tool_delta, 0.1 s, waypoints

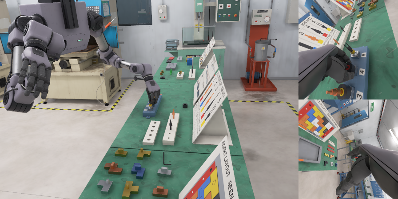R -349 223 646, -28 82 -50, 69 -19 -70, 96, tips 15 -12 123, 26 105 124, 5 106 125, -16 106 122, -40 102 103. L -17 603 1450, 0 100 1, -44 -1 90, 25, tips 15 -28 124, 22 -69 125, 5 -68 125, -11 -40 62, -27 -38 56. Base. Camera 666, -2 38 93, 100 6 0

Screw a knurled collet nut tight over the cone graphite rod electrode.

R499500500500501500500 L500500500501500535486t500499500i500500500m500500500l500500501 B500500500
